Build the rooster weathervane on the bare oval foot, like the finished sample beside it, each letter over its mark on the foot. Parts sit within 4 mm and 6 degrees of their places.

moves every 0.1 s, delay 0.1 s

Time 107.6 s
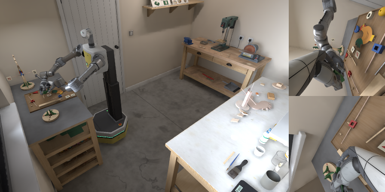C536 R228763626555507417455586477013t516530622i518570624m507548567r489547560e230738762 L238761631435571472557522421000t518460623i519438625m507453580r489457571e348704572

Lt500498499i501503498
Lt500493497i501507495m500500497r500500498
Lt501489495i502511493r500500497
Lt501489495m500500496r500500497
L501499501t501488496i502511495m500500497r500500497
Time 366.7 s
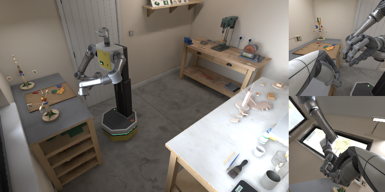C536 R358753620481559421481419444023t515531634i525570635m507571635r489543571e296766709 L357763607519581556592505462000t518457622i520444623m507453574r489456565e447687576

B535536572
B537538576
B538539579
B540541582
B541542584
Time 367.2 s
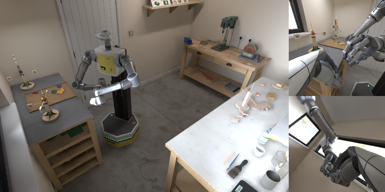C536 R396753584503559419498419441023t515531634i525570635m507571635r489543571e311766652 L398763571502580559599505489000t519457622i520444623m507453574r489456565e494687566

B542543586
B542544587
B542544587
B542544587
B541544587
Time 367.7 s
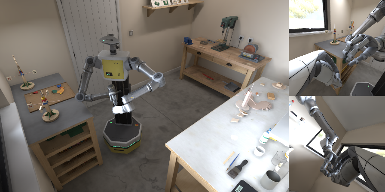C536 R449753558529559424516419443023t515531634i525570635m507571635r489543571e347766595 L455763546483580557598506521000t519457622i520444623m507453574r489456565e547687571

B541543585
B540542583
B539540581
B538539578
B537537575
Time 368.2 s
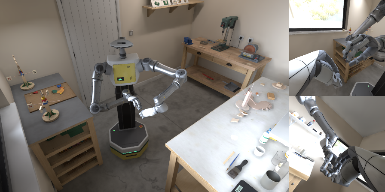C536 R505753549550559436533419451023t515531634i525570635m507571635r489543571e396766555 L514763540467580549587506549000t519457622i520444623m507453574r489456565e594687591

B535535571
Li500503499 B532533566
B530530561
B528527556
B525524551
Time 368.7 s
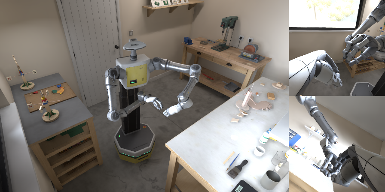C536 R545753554562559449543419459023t515531634i525570635m507571635r489543571e441766534 L556763547457580541574506567000t518457622i520444624m507453574r489456565e625687617

B522522545
B519518538
B516515531
B512512524
B509509517
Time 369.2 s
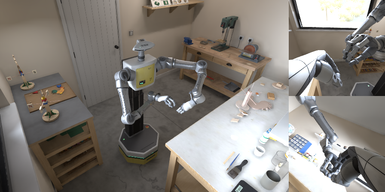C536 R572753562569559459548419466023t515531634i525570635m507571635r489543571e468766528 L584763557451580534563506577000t518457622i520444624m507453574r489456565e640687634

B505505510
hold
hold
hold
hold
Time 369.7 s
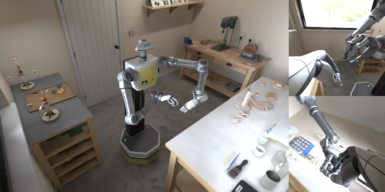C536 R574753563570559460549419467023t515531634i525570635m507571635r489543571e472766527 L587763558451581533562506578000t518457622i520444624m507453574r489456565e642687636

Li500502499
hold
hold
Li501502499
hold
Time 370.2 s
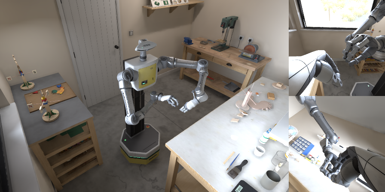C536 R575753563570559460549419467023t515531634i525570635m507571635r489543571e472766527 L587763558451580533562506578000t518457622i520444624m507453574r489456565e642687636

hold
R487498492 L504495497492504494500
R474496482e472492482 L508491494484509488500t500502500i500497500m500500501r500500501
R461494472e457485474 L509488493480513484500t498514502i498485502m500500502r500501503
R454494467e447479471 L507489494479514482500t496524502i497474502m500500506r500501505
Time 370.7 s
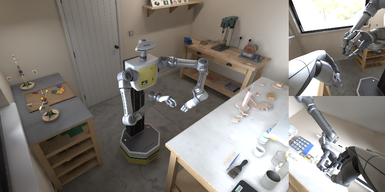C536 R566752557570559460549419467023t515531634i525570635m507571635r489543571e462763521 L591761556466591522571510569000t518461622i520439624m507453575r489456566e642683638

R451494464e439472471 L506491495480514481500t496523501i496476501r500501505
R451493463e435465473 L507492496480515481500r500500503
R451493463e432458476 L506493497482516481500i499495499
R450494464e431450481 L506494498483516481500t500501500
R450494464e431442486 L505494498484517480500
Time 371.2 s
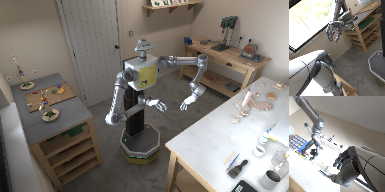C536 R540749537570559460549419467023t515531634i525570635m507571635r489543571e426743508 L596758552501600492590502544033t514483623i516415625m507453580r489457571e642675642

R451493464e434435493 L505495498484517480500t500499500i500501500
R451493464e438429499 L505496498485518479500
R454494466e448429505 L505496498487518479500
R461495470e461437508 L506496499488519479500
R469496477 L507497499489519478500
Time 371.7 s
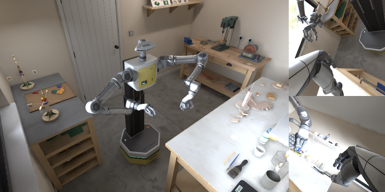C536 R516746519571559460549419467023t515531634i525570635m507571635r489543571e396708509 L600755549530588462595474515031t514482623i516416625m507453580r489457571e642670643

R483497488 L507498499490519478500
L507498499491519478500
R500499500 L508498499493519477500
L508499499494520477500
L508498499495520477500
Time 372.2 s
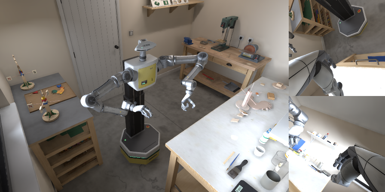C536 R511745516570559460549419467023t515531634i525570635m507571635r489543571e393701510 L605754546543563435575435487031t514482623i516416625m507453580r489457571e642671643

L508499500496520477500
L509500501497519476500
L510502502498519476500
L510503504500519476500
L509505506502519476500
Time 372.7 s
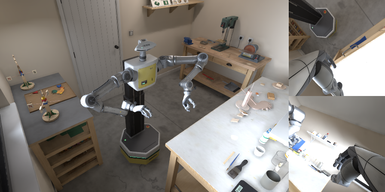C536 R511745516570559460549419467023t515531634i525570635m507571635r489543571e393701510 L610754546540544419537412471031t514482623i516416625m507453580r489457571e642673642

L506506507503519476500
L504507508504519477500e499502492
L502508509505519477500e498500489
L502508509506518476500
L501507509507517476500
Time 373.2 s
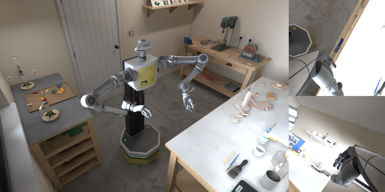C536 R511745516570559460549419467023t515531634i525570635m507571635r489543571e393701510 L612757549526536410485410459031t514482623i516416625m507453580r489457571e641674637

L501507509508517476500
L500507509510517476500
L499507509511516477500
L499507509512515477500e496510483
L499507509512515477500e498519489
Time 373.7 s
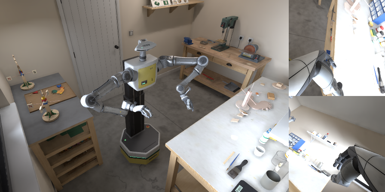C536 R511745516570559460549419467023t515531634i525570635m507571635r489543571e393701510 L611761553515544411437435457031t514482623i516416625m507453580r489457571e639675629

L498508510514514477500e500525492
L498508510515513477500e498523489
L498509511515513477500
L497509511516512478500
L496510511517511479500
